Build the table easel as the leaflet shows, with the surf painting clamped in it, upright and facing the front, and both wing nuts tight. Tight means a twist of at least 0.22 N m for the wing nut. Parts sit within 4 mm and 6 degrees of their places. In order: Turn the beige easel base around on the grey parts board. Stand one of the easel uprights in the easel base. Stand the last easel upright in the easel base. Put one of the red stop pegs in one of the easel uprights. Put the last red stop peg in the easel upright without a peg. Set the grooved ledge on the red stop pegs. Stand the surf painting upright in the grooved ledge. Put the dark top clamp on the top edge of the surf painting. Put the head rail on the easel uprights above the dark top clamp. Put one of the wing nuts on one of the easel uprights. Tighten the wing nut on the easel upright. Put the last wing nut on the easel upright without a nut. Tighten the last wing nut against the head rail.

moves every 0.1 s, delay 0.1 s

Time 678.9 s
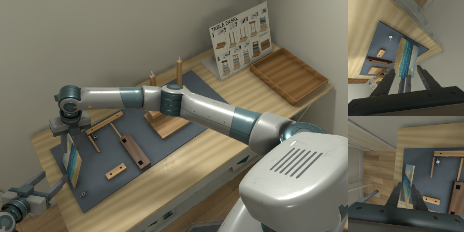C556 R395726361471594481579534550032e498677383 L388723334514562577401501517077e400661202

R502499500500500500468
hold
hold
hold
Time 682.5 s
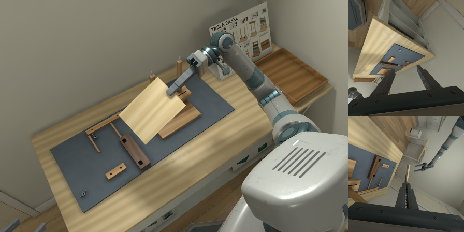C556 R494679393427537443483409462003e602710405 L384713291514562577401501517077e416655166

R525528541460512485500
R521533542460511485500
R519537543460509485500
R518537543460507484500e503505494
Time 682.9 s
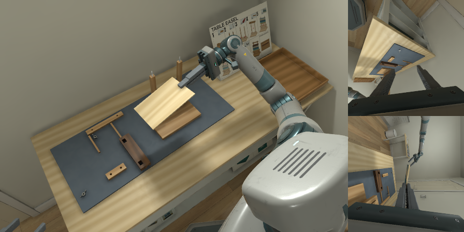C556 R504688407423522440464408512003e613712399 L384713291514562577401501517077e416655166

R518538543460505484500e496503499
R518538542460504484500e491501503
R517537540461503484500e487499506
R515535538464502485500
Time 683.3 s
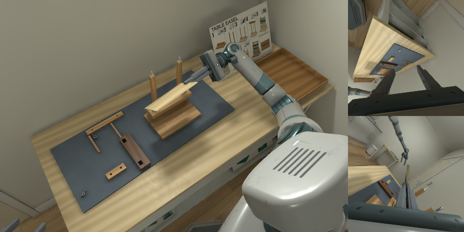C556 R510701423422506438450433556003e614713398 L384713291514562577401501517077e416655166

R510531533472501488500
R504528527480501492500
R498522520489501495500
R495518513
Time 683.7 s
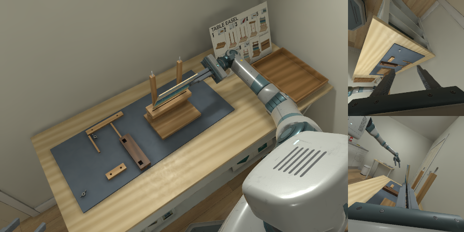C556 R514713435421495439444467576003e607713401 L384713291514562577401501517077e416655166

R496511508499500499500
R497507504
R499503502
hold
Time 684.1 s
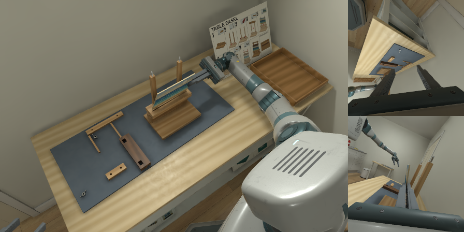C556 R513718439421494439443471577003e601712403 L384713291514562577401501517077e416655166

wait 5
L501500499
hold
hold
hold
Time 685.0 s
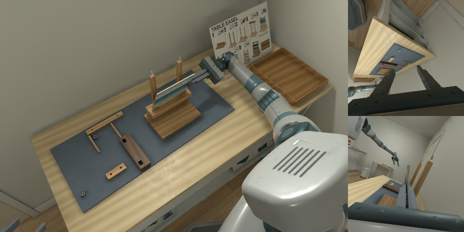C556 R512719440421495439443471577003e601712403 L384713291514562577401501517077e416655166

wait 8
R500499499
R500500499499500501500
R500501499
R500503500499501501500
R500503500
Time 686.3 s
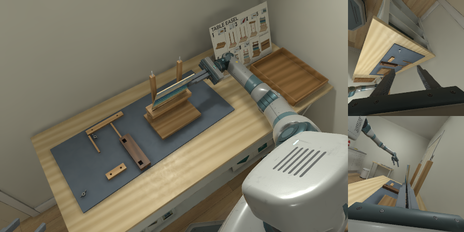C556 R512720440421494439443472577003e600712403 L384713291514562577401501517077e416655166

R500504500
R500504499
R501504498
R501502498499500500500
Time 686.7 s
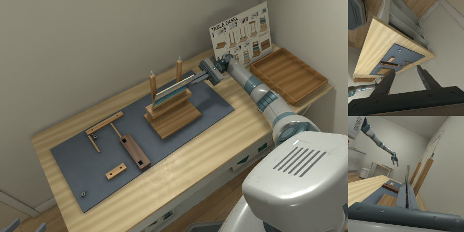C556 R512721440420493440444472578003e599713403 L384713291514562577401501517077e416655166

R502501498498500500500
R501500499497500498500
R499500501495500497500
R498499503493500495500
